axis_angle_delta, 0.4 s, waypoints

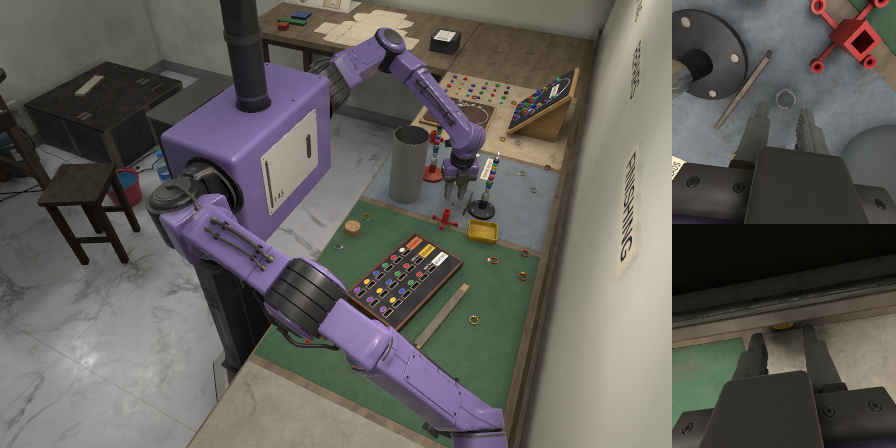R 681 -279 35, 28 1 -96, 4 -100 0, 38. L 386 461 35, 0 0 -100, -87 -50 0, 29. Base. Camera 563 -606 930, -34 62 -70, 88 47 -1

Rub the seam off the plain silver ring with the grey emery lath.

right position: 0.7 0.0 -2.0; rotation: 0.34 0.84 -0.43 0.1
left position: 0.0 0.1 -2.2
base: 0.0 0.0 0.0
